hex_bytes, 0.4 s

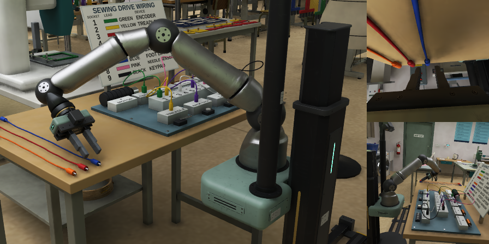R -246 505 1142, 60 59 -54, 67 0 74, 31. Base. Camera 539, 0 34 94, 100 -1 0

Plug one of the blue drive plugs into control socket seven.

86180A8DA8027D9802B84800800800
